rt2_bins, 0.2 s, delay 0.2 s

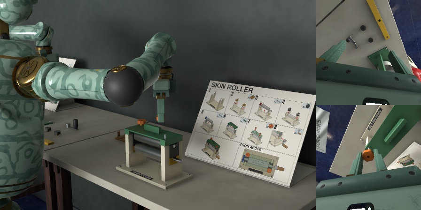R 372 -422 218, 0 1 -100, 69 72 0, 28. L 400 298 233, 0 -1 -100, -71 70 -1, 110. Base. Camera -495 -1299 547, 68 70 -23, 71 -70 -1

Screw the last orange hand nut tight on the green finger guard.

0 128 127 118 128 128 128 212 128 128 128 128 128 128 0 128 128 128
